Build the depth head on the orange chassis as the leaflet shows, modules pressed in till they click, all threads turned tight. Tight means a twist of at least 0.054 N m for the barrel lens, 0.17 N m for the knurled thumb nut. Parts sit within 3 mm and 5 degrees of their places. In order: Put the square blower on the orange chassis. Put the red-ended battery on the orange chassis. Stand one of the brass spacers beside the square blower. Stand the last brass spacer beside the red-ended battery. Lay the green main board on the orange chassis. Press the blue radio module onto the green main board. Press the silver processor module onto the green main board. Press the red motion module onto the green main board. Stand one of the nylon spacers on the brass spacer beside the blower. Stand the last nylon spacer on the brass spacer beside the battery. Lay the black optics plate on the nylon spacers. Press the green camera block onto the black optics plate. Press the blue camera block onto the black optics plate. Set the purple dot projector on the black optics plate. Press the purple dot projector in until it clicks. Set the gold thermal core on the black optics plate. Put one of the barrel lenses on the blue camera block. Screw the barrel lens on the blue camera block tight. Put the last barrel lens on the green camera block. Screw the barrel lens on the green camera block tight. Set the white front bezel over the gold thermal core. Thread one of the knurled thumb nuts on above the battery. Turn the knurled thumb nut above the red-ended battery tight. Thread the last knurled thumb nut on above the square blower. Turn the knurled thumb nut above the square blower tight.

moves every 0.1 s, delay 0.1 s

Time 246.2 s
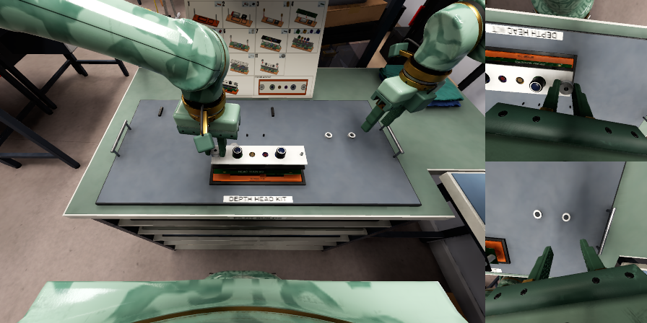C558 R584590329500600500595500532050e626531270 L486590309501600499401501515023e419508298 E500558

L500500499500548500500
L500500499500552499500
L500500499500553499500
L500500499500552500500
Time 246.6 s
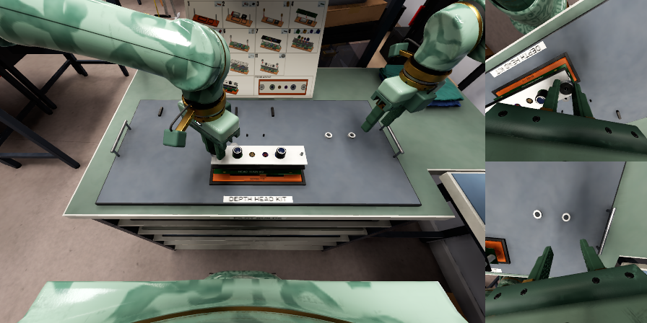C558 R584590329500600500595500532050e626531270 L486590309501600499431502572023e416515299 E500558

L500500499500552500500
L500500499500553500500
L500500499500552500500
L500500500500552499500
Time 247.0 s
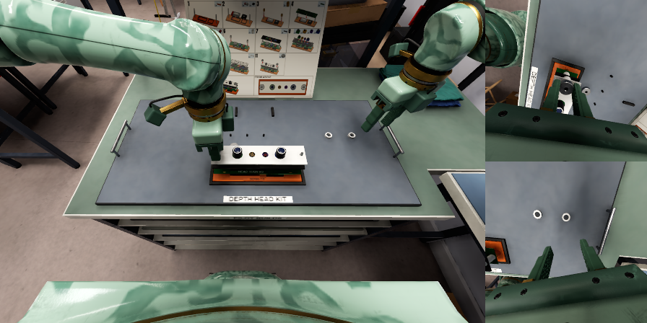C558 R584590329500600500595500532050e626531270 L486590309501600499503501600023e414522300 E500558

L500500500500552499500e495522501
L500500500500552500500
L500500500500552500500
L500500500500552499500
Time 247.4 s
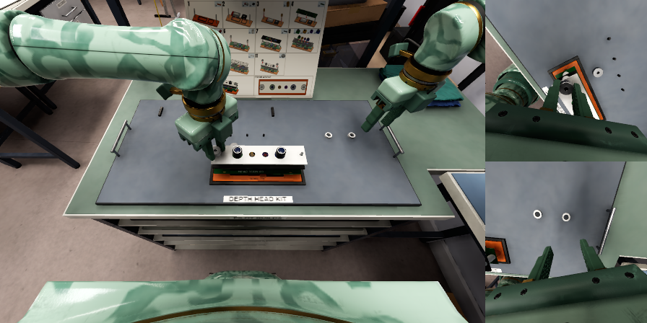C558 R584590329500600500595500532050e626531270 L486590309501600499573500568023e413531301 E500558

L500500500500552499500
L500501500500552500500
L500501500500552500500e501521500
L500501500500552499500
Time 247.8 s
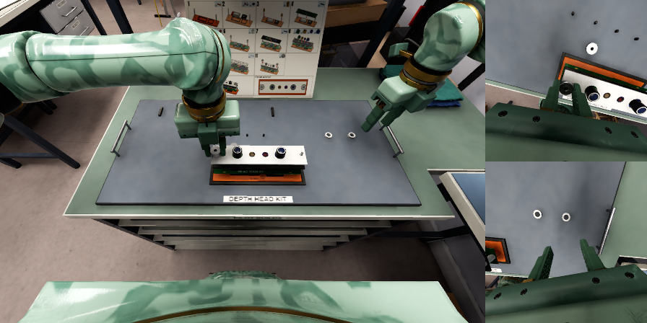C558 R584590329500600500595500532050e626531270 L486590309501600499600499507023e413538301 E500558

L500501500500552499500
L500501500500552499500
L500501499500552499500
L500501499500552499500e504522497
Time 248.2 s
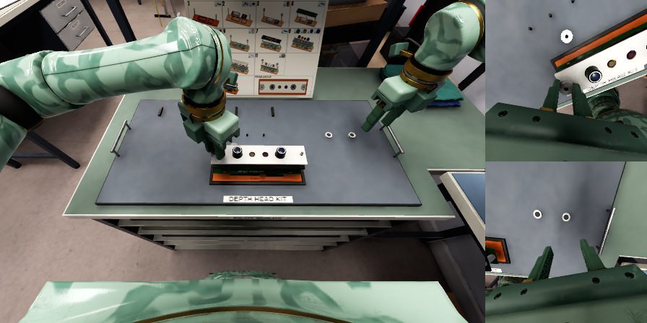C558 R584590329500600500595500532050e626531270 L486590309501600499569498428023e414546301 E500558

L500501499500553499500
L500501499500552499500
L501501499500552500500
L501501499500552500500
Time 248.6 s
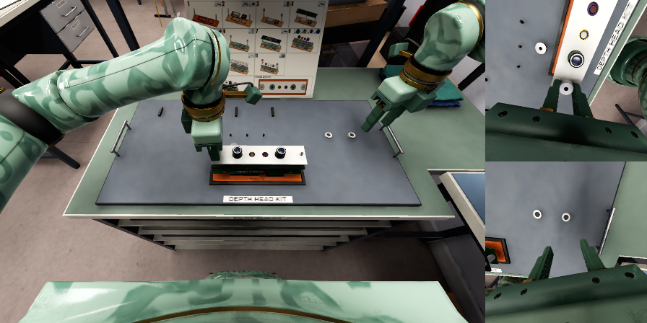C558 R584590329500600500595500532050e626531270 L486590309501600499498499400023e415555300 E500558

L501501499500550499500e507521496
L500501499500542499500
L500501499500530500500
L500501499500516500500
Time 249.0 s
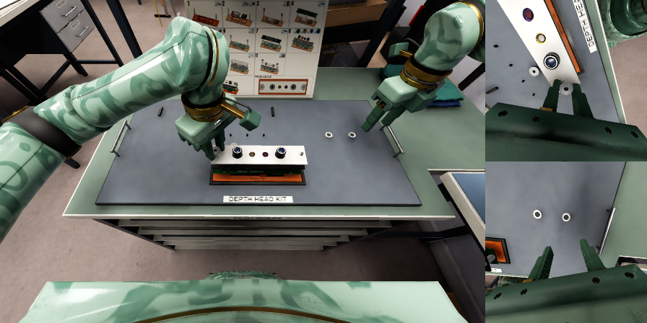C558 R584590329500600500595500532050e626531270 L486590309501600499432500426023e418561298 E500558

hold
hold
L500501499499489500509
L500501499500476500500
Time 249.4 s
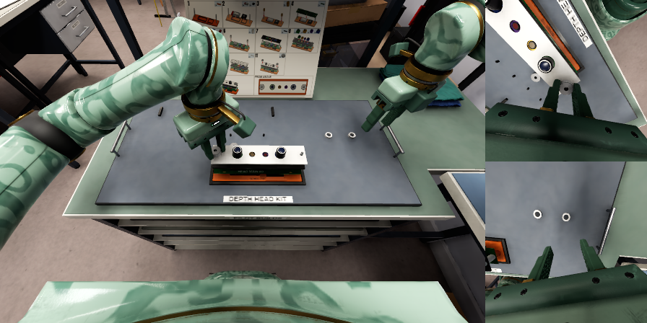C558 R584590329500600500595500532050e626531270 L486590309501600499422501437023e419562298 E500558

L500500499500462500500e496491502
L500499499500453500500
L500499499500448500500
L500499499500448500500
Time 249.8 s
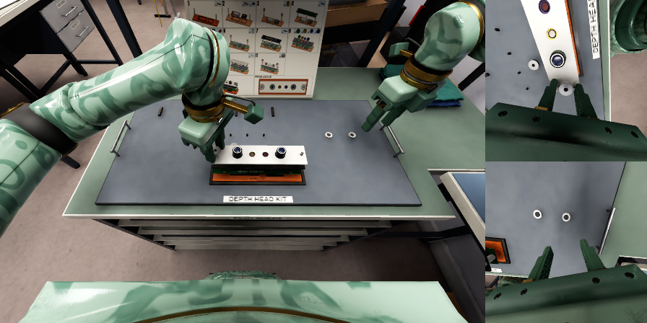C558 R584590329500600500595500532050e626530270 L486590309501600499464500407032e417558299 E500558

L500499499500449500500e495484502
L500499500500448500500
L500500500500448500500
L500500499500448500500
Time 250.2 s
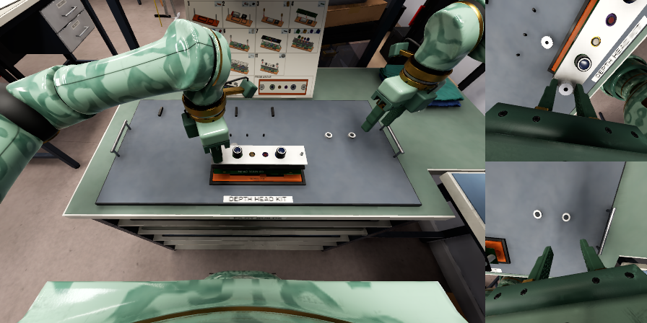C558 R584590329500600500595500532050e626531270 L486590309501600499541499409032e415550300 E500558

L500499499500448500500
L500499499500448500500e498484501
L500499500500448500500
L500499500500449500500
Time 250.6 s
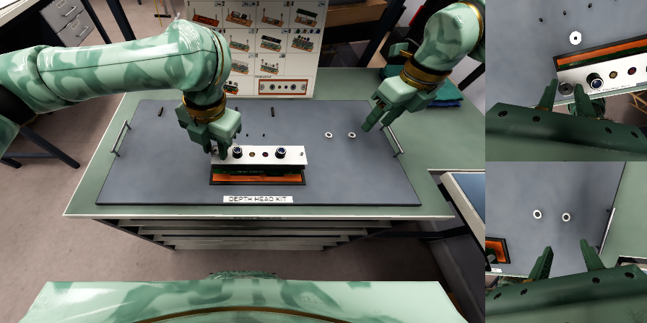C558 R584590329500600500595500532050e626531270 L486590309501600499589498455032e413542301 E500558

L500499500500449500500
L500499499500448500500
L500499499500448501500
L500499499500447501500
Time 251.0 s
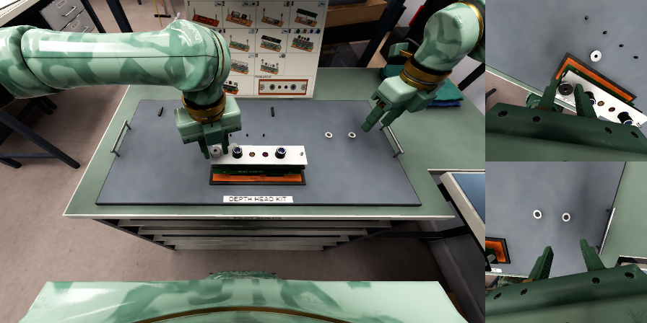C558 R584590329500600500595500532050e626531270 L486590309502600499592499540032e413534301 E500558

L500499500500447500500e501485499
L500499500500449500500
L499499500500448500500
L500499499500448500500
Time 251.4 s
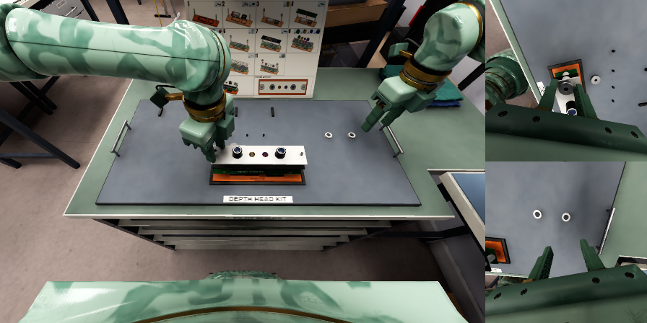C558 R584590329500600500595500532050e626531270 L486591309501600499536500593032e414527301 E500558

L500499499500448500500
L500499499500448500500
L500499499500449500500
L500499500500448500500
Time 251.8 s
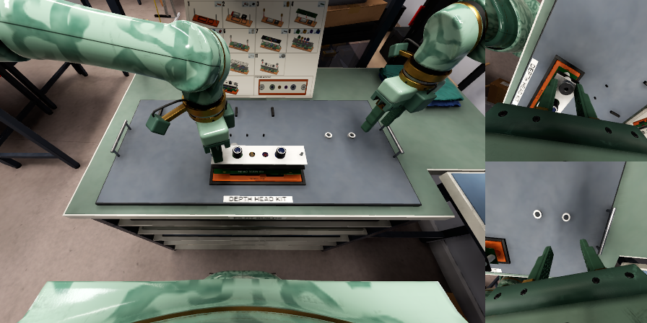C558 R584590329500600500595500532050e626531270 L486591309501600499460501591032e415518300 E500558

L500499500499449500500
L500499499499450500500
L500499499500459500500
L500499499500472500489
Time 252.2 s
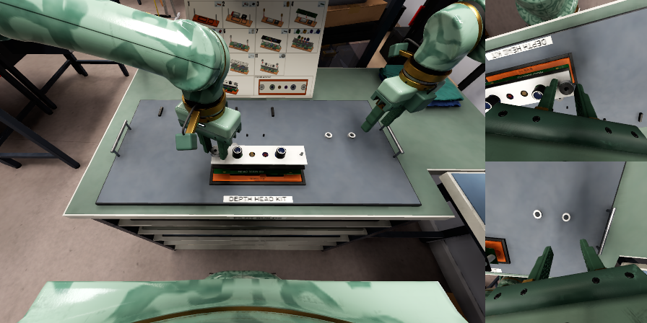C558 R584590329500600500595500532050e626531270 L486591309501600499407502538032e418510298 E500558

L500500500500495500500
L500500500500517500500
L500500500500536500500
L500500500500548499500
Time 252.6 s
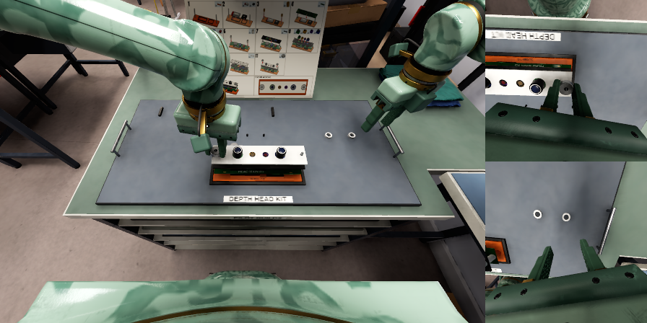C558 R584590329500600500595500532050e626531270 L486590309501600499403501526023e418509298 E500558

L500500500500552499500
L500500500500553500500
L500500499500552500500
L500500499500552499500
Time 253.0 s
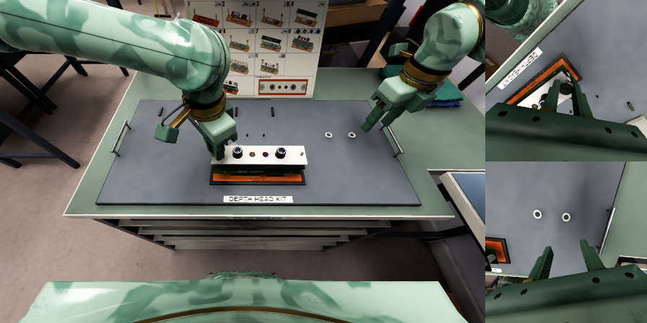C558 R584590329500600500595500532050e626531270 L486590309501600499447502585023e416517300 E500558

L500500499500552499500
L500500499500552499500
L500500499500551500500
L500500499500552500500
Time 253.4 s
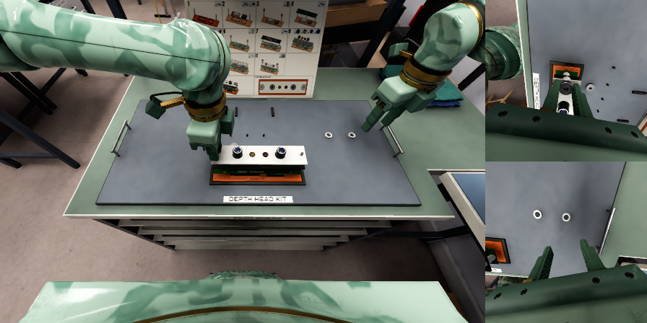C558 R584590329500600500595500532050e626531270 L486590309501600499522501597023e414525301 E500558

L500501499500552499500
L500501499500552499500e498522501
L500501499500553500500
L500501499500552500500
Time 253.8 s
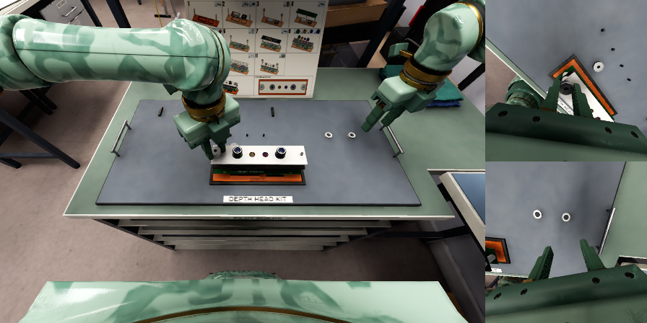C558 R584590329500600500595500532050e626531270 L486590309501600499585499553023e413533301 E500558

L500501499500552499500
L500501499500552499500
L500501499500552500500
L500501499500552500500e503522499
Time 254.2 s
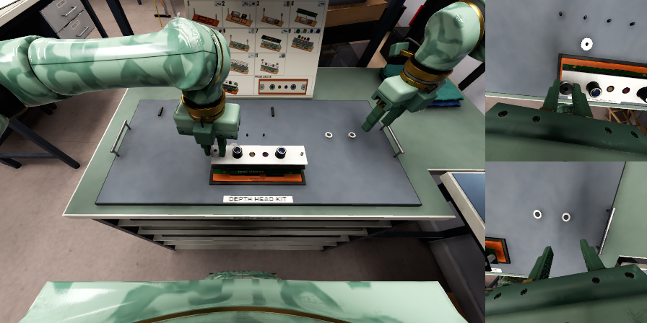C558 R584590329500600500595500532050e626530270 L486590309502600499599498488023e413540301 E500558

L500501499500552500500
L500501499500552499500
L500501499499552499500
L500501499500552500500
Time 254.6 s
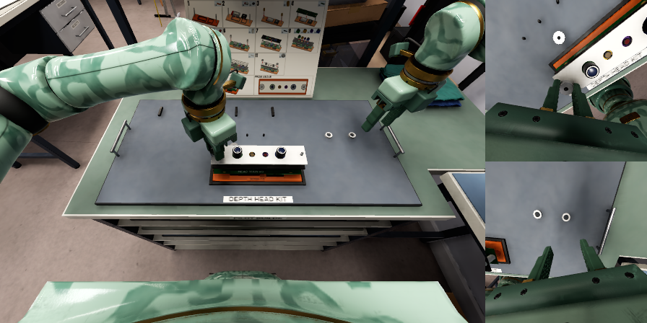C558 R584590329500600500595500532050e626530270 L486590309501600499561499421023e414548301 E500558

L500501499500551500500e506521497
L500501499500552500500
L501501499500552500497
L501501499500551499500
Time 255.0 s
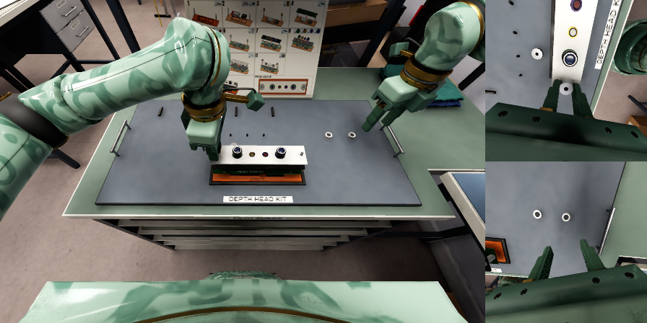C558 R584590329500600500595500532050e626530270 L486590309501600499478500402023e416556299 E500558

L501501499499542499500
L500501499499529500500
L500501499500516500500
hold
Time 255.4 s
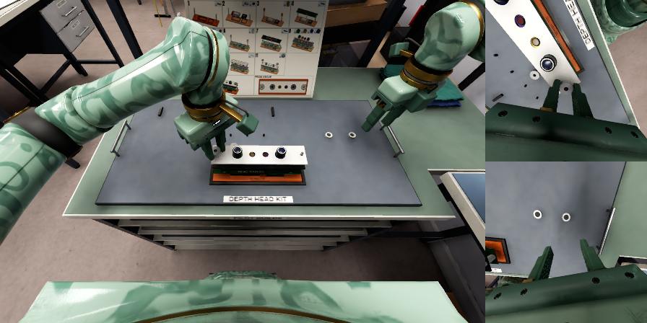C558 R584590329500600500595500532050e626531270 L486590309501600499426500433023e418561298 E500558

hold
L500501499500488500509e501501499
L500501499500476500500
L500501499500463500500
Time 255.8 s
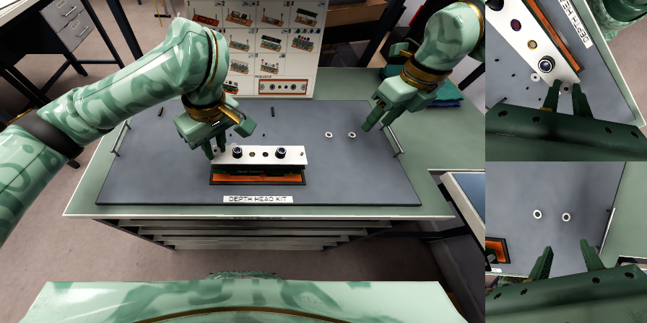C558 R584590329500600500595500532050e626531270 L486590309501600499426501432025e418562298 E500558

L500500499500453500500
L500499499500448500500
L500499499500448500500e495483503
L500499500500448500500
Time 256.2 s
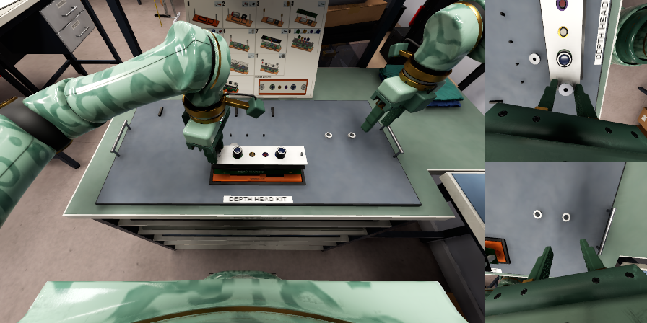C558 R584590329500600500595500532050e626531270 L486591309501600499483500401032e416556300 E500558

L500500500500448500500
L500499500500448500500
L500499499500449500500e497484502
L500499499500448500500
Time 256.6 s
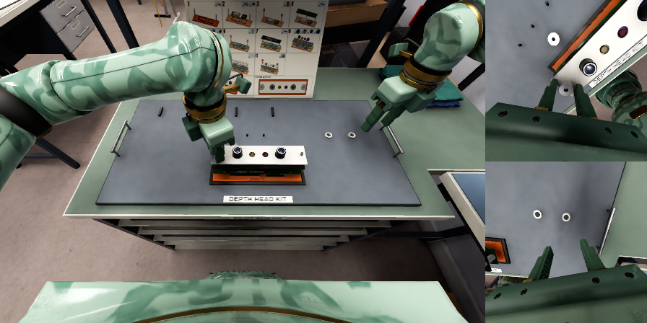C558 R584590329500600500595500532050e626531270 L486591309501600499558499418032e414548301 E500558

L500499499500448500500
L500499500500448500500
L500499500500449500500
L500499499500448500500
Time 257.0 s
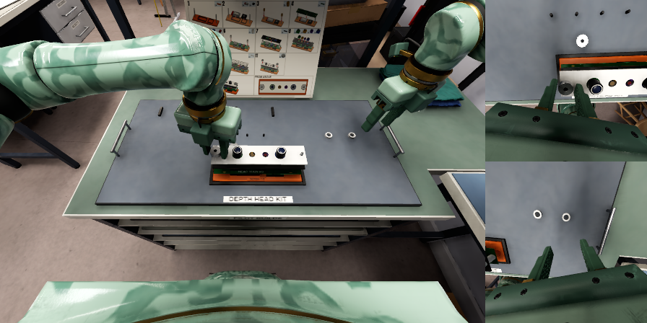C558 R584590329500600500595500532050e626531270 L486591309501600499598499483032e413540301 E500558

L500499499500449500500e500485500
L500499500500448500500
L500499500500447500500
L500499499500449500500
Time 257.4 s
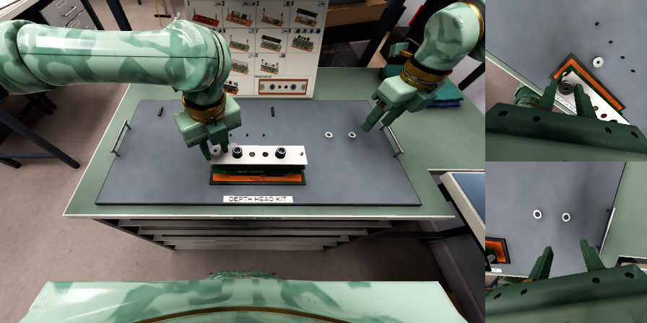C558 R584590329500600500595500532050e626531270 L486590309502600499587499549032e413532301 E500558

L500499499500448501500
L500499500500448501500
L500499500500448500500
L500499499500448500500
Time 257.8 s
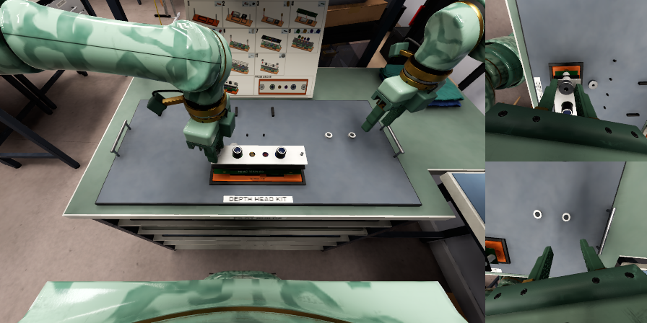C558 R584590329500600500595500532050e626531270 L486590309501600499517501598032e414524301 E500558

L500499499500448500500
L500499500500449500500e503487498
L500499500500449500500
L500500500500448500500
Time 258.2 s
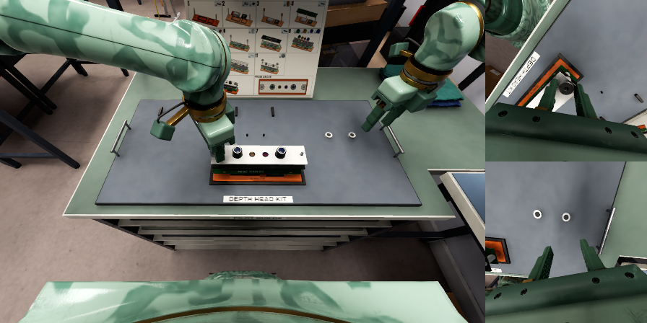C558 R584590329500600500595500532050e626531270 L486590309501600499443501582032e416516300 E500558

L500499499500450500500
L500499499500459500500
L499499499500473500489
L499500500500496500500
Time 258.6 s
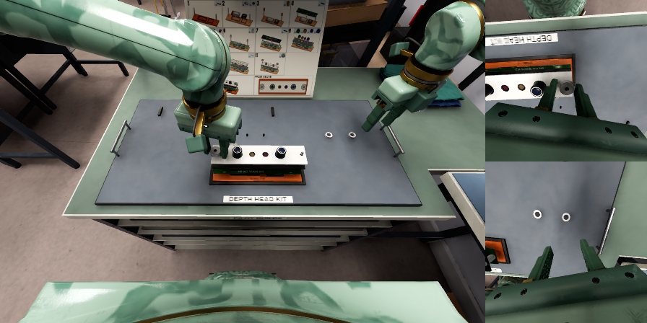C558 R584590329500600500595500532050e626530270 L486590309501600499403501524032e418509298 E500558

L500500499500517499500
L500500499500535499500
L500499500500547500500
L500500500500551500500
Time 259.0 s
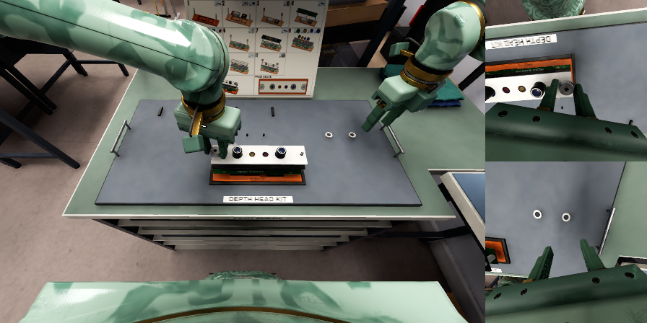C558 R584590329500600500595500532050e626530270 L486590308502600499409502541024e417511298 E500558

L500500500500552500500
L500500499500552500495
L500500499500552500500
L500500499500552499500
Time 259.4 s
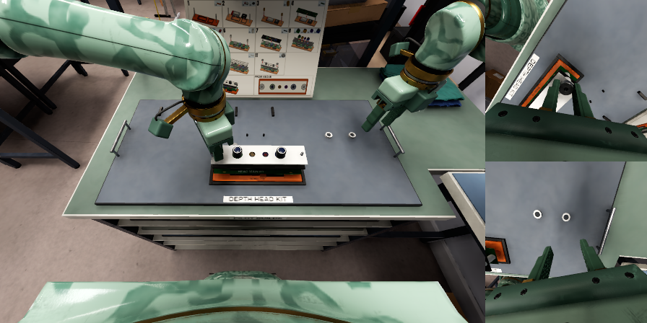C558 R584590329500600500595500532050e626530270 L486590309501600499464502593024e415519300 E500558

L500500499500552499500
L500500499500552499500
L500500499500552500500
L500500499500552500500
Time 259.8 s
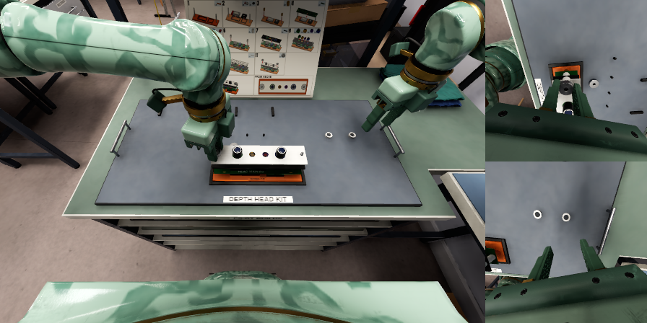C558 R584590329500600500595500532050e626530270 L486590308501600499532501595024e413527301 E500558

L500500499500553499500
L500500499500552499500
L500500499500551499500
L500500500500552500500
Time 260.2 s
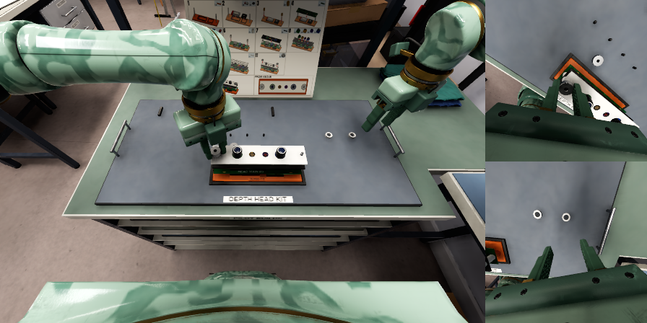C558 R584590329500600500595500532050e626530270 L486590308501600499593499536024e413534301 E500558

L500500499500553500500
L500500499500552499500
L500500499500552499500e502523498
L500500499500552499500
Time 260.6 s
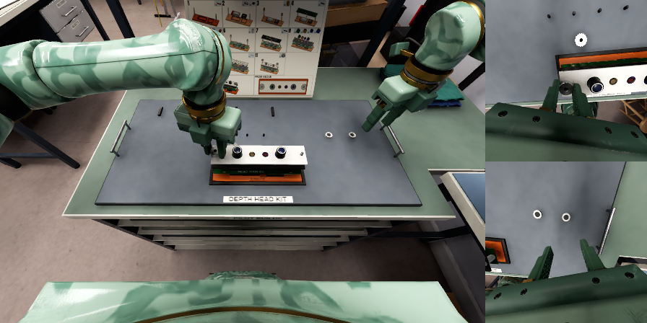C558 R584590329500600500595500532050e626530270 L486590308501600499595499468024e413542301 E500558

L501500499500552499500
L501500499500552499500
L500500499500552499500
L500501499500552500500
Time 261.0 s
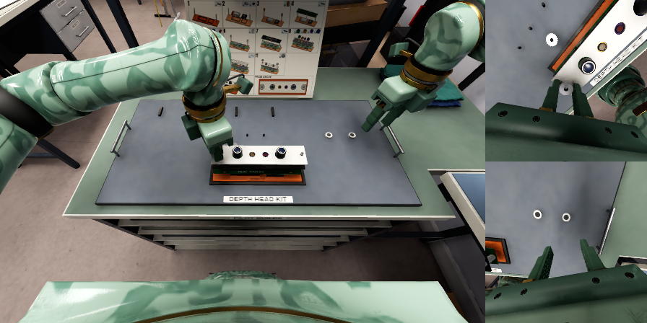C558 R584590329500600500595500532050e626531270 L486590309501600499536499407024e415550300 E500558

L500501499500552500500e507522496
L501501499500553500500
L501501499499549499500
L501501499499540499500
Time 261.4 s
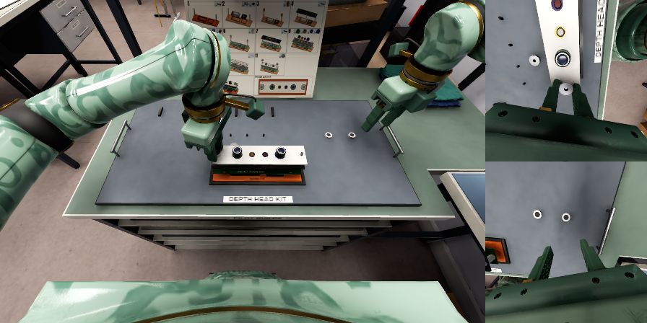C558 R584590329500600500595500532050e626531270 L486591309501600500459500409024e417559299 E500558

L501501499500529500500
L500501499500516500500
hold
hold
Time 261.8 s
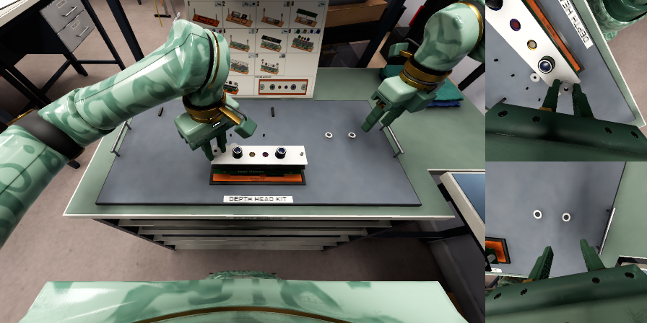C558 R584590329500600500595500532050e626531270 L486591309501600499423500436024e419562298 E500558

L500501499500489500510
L501501499500476500508
L500500499500462500500e496491502
L500499500500452500500
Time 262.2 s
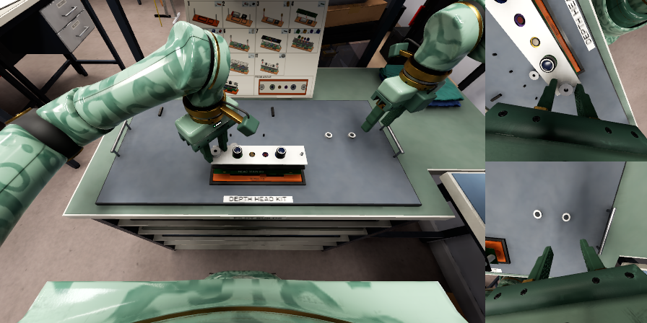C558 R584590329500600500595500532050e626531270 L486591309501600499429500429034e418561299 E500558

L500499500500448500500
L500499499500448500500
L500499499500448500500e494483502
L500499500500448500500
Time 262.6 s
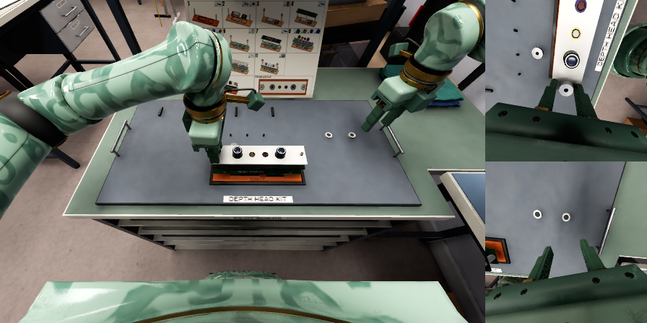C558 R584590329500600500595500532050e626531270 L486591309501600499502499400032e416554300 E500558

L500499499500448500500
L499499499500448500500
L499499500500449500500e497484501
L500499500500449500500
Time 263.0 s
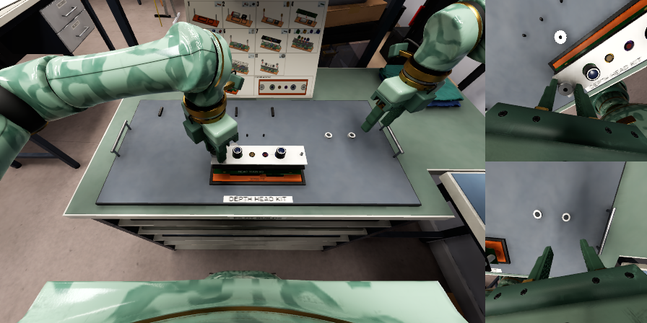C558 R584590329500600500595500532050e626531270 L486591309501600499573498431032e414546301 E500558

L500499499500449500500
L500499499500448501500
L500499500500448501500
L500499500500448500500
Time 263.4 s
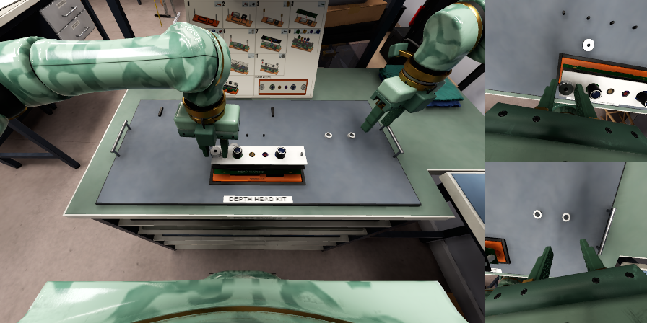C558 R584590329500600500595500532050e626531270 L486591309501600499600499503032e413538301 E500558

L500499499500448500500e500486500
L500499499500449500500
L500499500500449500500
L500499500500448500500
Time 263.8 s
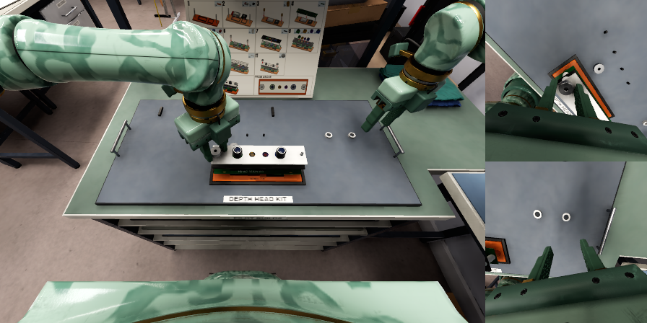C558 R584590329500600500595500532050e626531270 L486591309502600499569500573032e413530301 E500558

L500499499500448501500
L500499499500448501500
L500499500500449500500
L500499500500450500500
